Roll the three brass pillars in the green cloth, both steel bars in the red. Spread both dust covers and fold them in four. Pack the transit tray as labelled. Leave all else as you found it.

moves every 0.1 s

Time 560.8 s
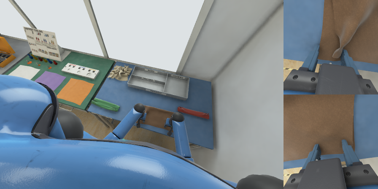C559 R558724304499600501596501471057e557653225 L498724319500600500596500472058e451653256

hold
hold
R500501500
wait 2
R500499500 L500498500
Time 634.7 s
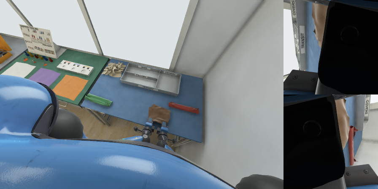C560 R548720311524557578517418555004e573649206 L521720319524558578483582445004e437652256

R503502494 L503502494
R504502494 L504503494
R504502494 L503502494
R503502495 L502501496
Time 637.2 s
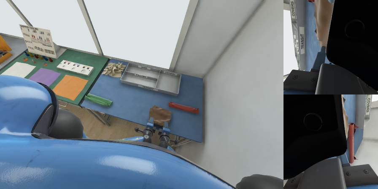C560 R550718309523560577517420557027e573648202 L522718318524560577483580443028e437652256

R502495494497500501500 L494495496497500501500
R502495493497500501500 L493495496497500501500
R501495493497500501500 L493495496497500501500
R501495494497500501500 L493495496497500501500
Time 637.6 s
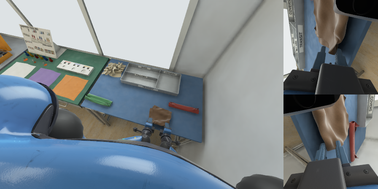C559 R551716306522564574518423561027e575647199 L519716316523564574482577439028e433651255

R502495494497500501500 L493495497497500501500
R503494494496500501505 L493494497497500501504
R503492494495500501500 L492492498495500501500
R504490495494501502512 L490490500493500502511
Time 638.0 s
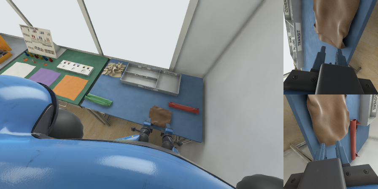C560 R552713303521569569520427566027e575646196 L516713315521569569480572434036e430650254

R505488497492501502500 L489488502492500503500
R505486498490500503515 L489486503491500503507
R505485498489500503500 L488485503490500503500
R506485498490500503508 L488484503490500503508
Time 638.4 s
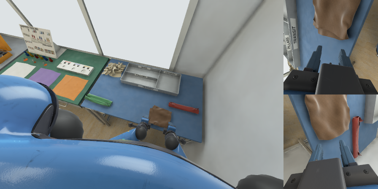C559 R555707302518579558523439576052e570645194 L511707316518579558477561424052e428649249

R505485498490500503500 L489485503491500503500
R504486498491500503500 L490486503491500503500
R503490499494500502500 L492490502493500502500
R503494499496500501500 L495494501496500501500
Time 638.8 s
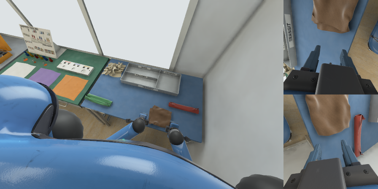C560 R556701301515586549525449582053e565646194 L507701317516586548475551418054e430649245

L498497501
R501499500499500500500
hold
hold
hold
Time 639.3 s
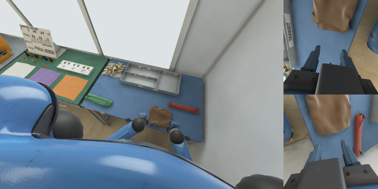C559 R557701301515587548525450583053e564647195 L506701317515587548475550417054e431649244

B501504500
B502512500
B504522500
B506531500
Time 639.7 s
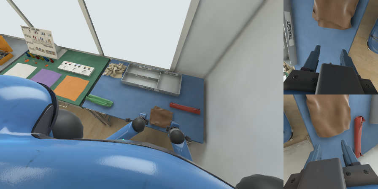C559 R556701302514587548525450583053e562647196 L505701317515586548474550417054e429649246

B508539500
B509545500
B510550500
B510555499
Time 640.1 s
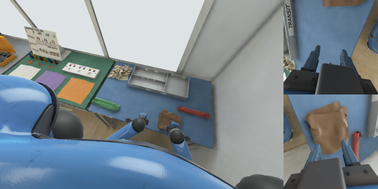C560 R557701301515587548525450583053e565647195 L506701317515586548475550417054e431649244

B511559499
B512561500
L498500500 B512562500
B511561500
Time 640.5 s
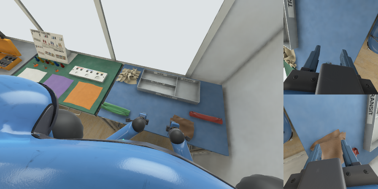C559 R557701301515587548525450583053e564647195 L506701317515586548475550417054e431649245

B511559500
B511556500
L502499499500500501500 B510551500
B509545500
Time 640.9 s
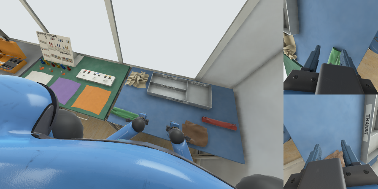C560 R557701301515587548525450583053e565647195 L507701317515587548475550417054e431649244

B507539500
B506531500
B504522500
B503514500
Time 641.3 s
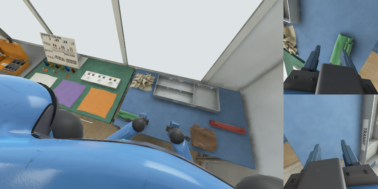C560 R557701301515587547525450583053e566647194 L507701317515587548475550417054e432649244

hold
hold
B500500500
B500502500
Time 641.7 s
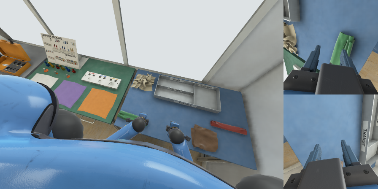C559 R556701301514587548525450583053e564647195 L506701317515587548474550417054e430649245

B501504500
B501505500
B501505500
B501506500
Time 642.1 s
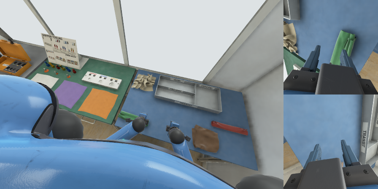C560 R557701301515587548525450583053e565647195 L507701317515587548474550417054e431649244

B501506500
B501507500
B501507500
B502508500
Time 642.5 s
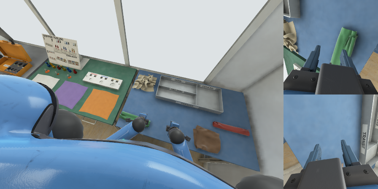C559 R556701301514587548525450583053e564647195 L506701317515587548474550417054e430649245

B502509500
B502510500
B502510500
B502510500
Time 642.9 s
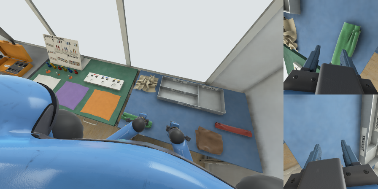C560 R557701301515587548525450583053e565647195 L506701317515587548474550417054e431649245

B502510500
B502510500
B502511500
B502511499
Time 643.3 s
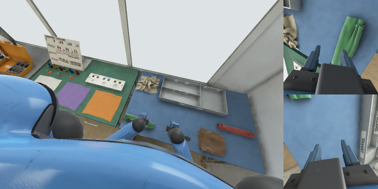C559 R557701301515587548525450583053e564647195 L506701317515587548474550417054e431649245

B502510499
B502510500
B502510501
B502509500
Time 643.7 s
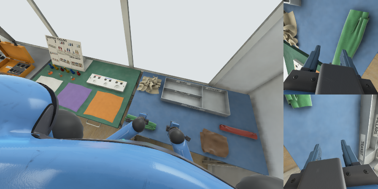C560 R557701301515587548525450583053e564647195 L506701317515587548474550417054e431649245

B501509500
B501509500
B502508500
B502507500
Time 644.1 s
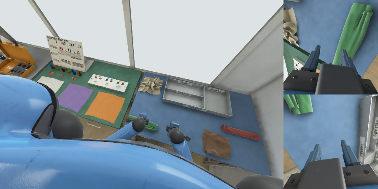C559 R557701301515587548525450583053e565647195 L506701317515587548474550417054e431649245

B501507500
R500500500 B501506500
B501505500
B501505500
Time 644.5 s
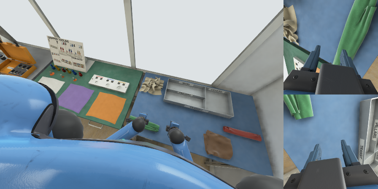C560 R557701301515587548525450583053e565647195 L506701317515587548474550417054e431649245

B501504500
B501503500
hold
hold
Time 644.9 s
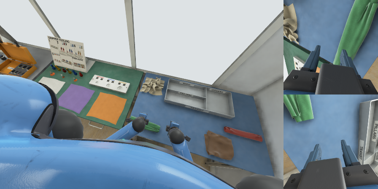C560 R557701301515587548525450583053e565647195 L506701317515587548474550417054e431649245

hold
hold
hold
hold
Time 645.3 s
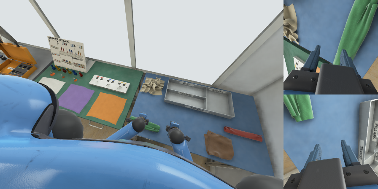C559 R556701301515587548525450583053e564647195 L506701317515587548474550417054e431649245

hold
hold
hold
hold
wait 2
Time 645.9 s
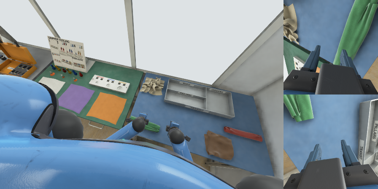C559 R557701301515587548525450583053e565647195 L506701317515587548474550417054e431649245

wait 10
L500499500
R500499500e500504500 Le500504500
Re500508500 Le500508500
Re500510500 Le500510500
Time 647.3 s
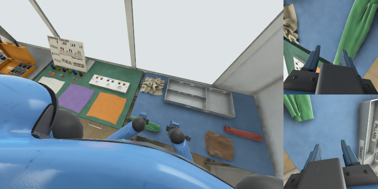C559 R557699301515587548525450583053e565647195 L506699317515587548474550417054e431649245

Re500512500 Le500512500
R500499500e500514500 L500499500e501514501
Re500517501 Le501517501
Re500519501 Le502519501
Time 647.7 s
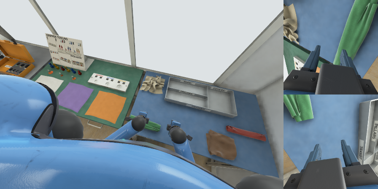C560 R557693301515587548525450583053e565647195 L506693317515587548474550417054e431649245

Re500520502 Le502521502
Re499521503 Le503521502
Re499522504 Le504522502
Re499522504 Le504522503
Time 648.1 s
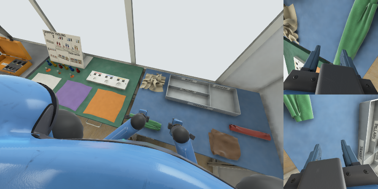C560 R557684301514587548525450583053e564647196 L506684317515587548474550417054e432650246

Re499522505 Le505522503
Re499522506 Le506522504
Re499523507 Le506522504
Re499523507 Le507522504
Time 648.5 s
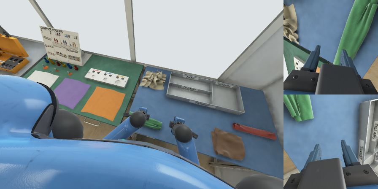C559 R557675301515587548525450583053e564648199 L506675317515587548474550417054e434650247

Re498522508 Le507522505
R500500500e498520508 L500500500e507519505
Re499516507 L500501500e506516504
R500501500e499513506 Le505513503
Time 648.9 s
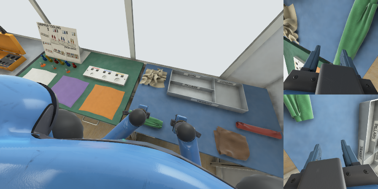C560 R557668301515587548525450583053e563649202 L506668317515587548474550417054e437651249

Re499510505 Le504510503
hold
hold
hold
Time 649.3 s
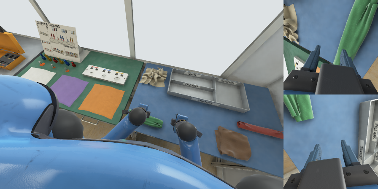C560 R557666301515587548525450583053e563650203 L506665317515587548474550417054e438652250

hold
hold
R499500503500501501500 L500501502499499500500
R499501506500502501500 L500501505499497499500
R498501510499504502500 L500501510498494498500
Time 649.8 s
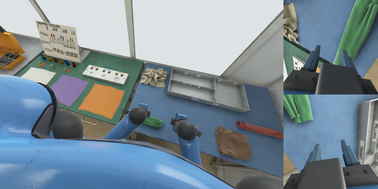C559 R556666303515587547527450583053e563650205 L506666318514587547477549416054e439652250

R496501514498507503500 L500501514497492497500
R495501520498509505500 L499501518496489496500
R494502524498510506500 L499501521495487496500
R493502525497511506500 L500501523494485495500
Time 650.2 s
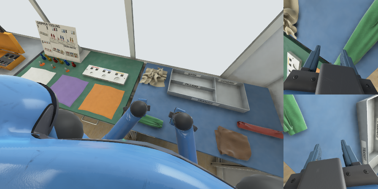C559 R554666311514589543540455580053e560653217 L506666325512589544493545411054e447653254

R493501526497512506500 L500502524494485495496
R493501527498512506500 L500502524494485495500
R493501527498511506500 L500501524494485495500
R493501526498511506500 L499501524494485495500
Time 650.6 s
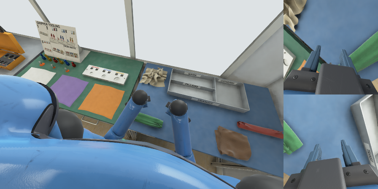C560 R551667322513592537558463573053e557653233 L506667336510592538518536408050e456653262

R493501526498512507500 L500502524494485495500
R493502527497512507500 L500502524495484495500
R493502527497512506500 L500502524495484496500
R494502528497512505500 L500502525494485496500
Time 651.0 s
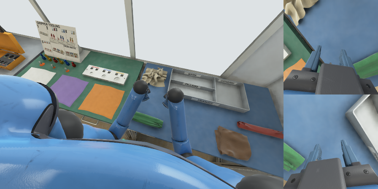C560 R548668334510595531574472562053e554651248 L506668347508595532542526413050e462652271

R495502529497513505500 L500502526494485496494
R495502530497514505500 L500503528494484498500
R496503530496514505500 L500503528494484499500
R497504530496514504500 L501503529495484499500
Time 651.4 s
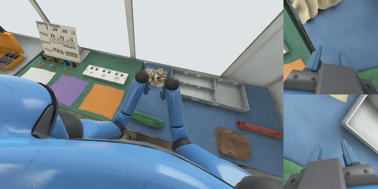C560 R546669348509597523587481546053e552647263 L506669359505597524562516423044e468649284

R497503530496514504500 L501503529495484498500
R496503530496514504500 L500503528494484498500
R496503531496514504500 L500503528494484499500
R496503531496514504500 L501504528494484499500
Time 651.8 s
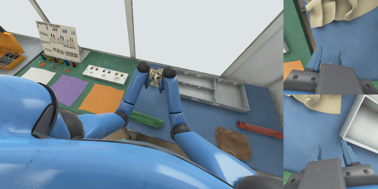C560 R544671361507599514596489527053e551639278 L506671372502599516580508440044e472644296

R496503531496514504500 L501504529494484499500
R497503530496513504500 L501503528495485499500
R497502528496512504500 L501502526495486499500
R497502524497511503500 L500502521496487499500
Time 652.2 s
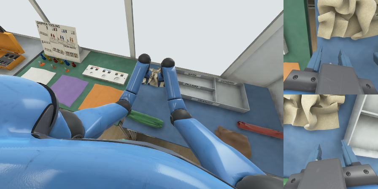C560 R543673374504600506600496507053e550627292 L507673384500600507592502460044e476636309

R497501519498509503500 L500501517497490499500
R498500512499506502500 L500500512498493499500
R499500507500504501500 L500500507499496500500
hold
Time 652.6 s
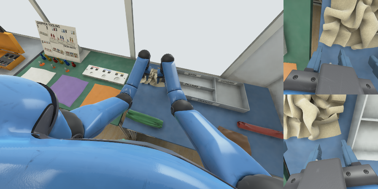C560 R542674381501600503600499497053e550619299 L507674390501600503596500471044e477631315

R500500501 L501499501
R500499500
hold
R500500500e500503501 L500500499e500504500
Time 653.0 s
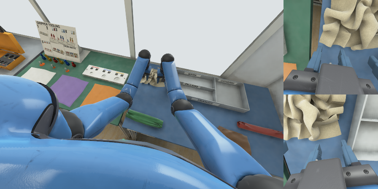C560 R542673381501600504600499496053e550619299 L507673390501600503596501471044e477631316

R500505500e500507501 L500505499e500508500
R500511500e500512500 L500512500e500513500
R500515500e500515500 L500515500e500516500
R500514500e500514500 L500513500e500514500
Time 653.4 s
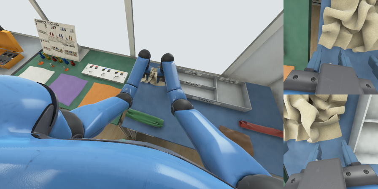C560 R542673381501600504600499497053e550619300 L507673390501600503596501471044e477631316

Re500507500 L500506500e500508500
hold
R500499499
hold
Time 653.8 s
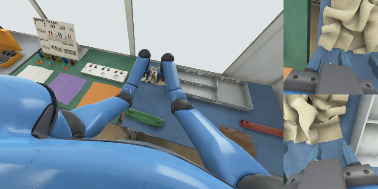C560 R542673381501600504600499497053e550619300 L507673390501600503596500471044e477631316

hold
R500502501 L500502500
R499503502499499500500 L500504501499500500506
R499505504 L499506501
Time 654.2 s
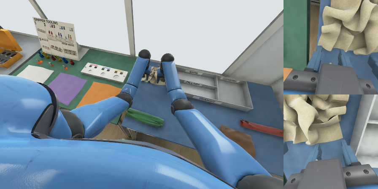C560 R542674381501600503600499497053e550618300 L507674390500600503596500471044e477631316

R499507506498498501500 L499507501499499500500
R499509506498498501500 L500509501498499500500
R499509507499498501500 L500509502498500500500
R499510505 L500510501
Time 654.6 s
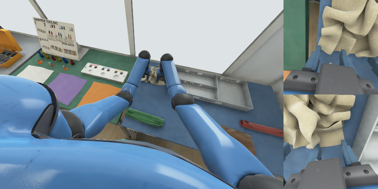C560 R541677384500600500600500500053e550612305 L507677391500600500596500471050e477630317

R500508503499499500500 L500509501
R500507501 L500508500
R499506500 L500507500500500500500
R499505499 L500505499
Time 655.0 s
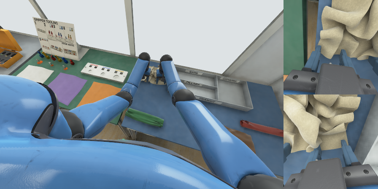C560 R541681385500600499600500501053e549608307 L507681391500600500596500471050e477630317

R500503500 L500502500
R500502500 L500501500
hold
hold
hold
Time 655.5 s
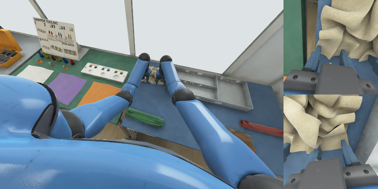C560 R541682385500600499600500501053e549608307 L507682391500600500596500471050e477630317

R500501500 L500501500
R500502500 L500503500
R500503499 L500504499
hold
